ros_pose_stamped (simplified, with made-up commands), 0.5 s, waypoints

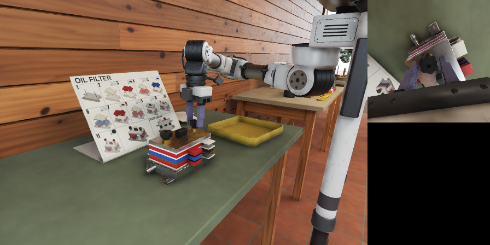R 522 224 127, 0 0 -100, -96 29 0, 43. Base. Camera 96 832 346, 59 -76 -29, -79 -62 2
pose: {position: {x: 0.5223, y: 0.2241, z: 0.1273}, orientation: {x: 0.597, y: -0.802, z: 0.000, w: 0.001}}
gripper: {position: 0.0433}
base: {forward: 0.0000, left: 0.0000, turn_left: 0.000}

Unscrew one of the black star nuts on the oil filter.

pose: {position: {x: 0.5222, y: 0.2241, z: 0.1273}, orientation: {x: 0.364, y: -0.931, z: -0.001, w: 0.001}}
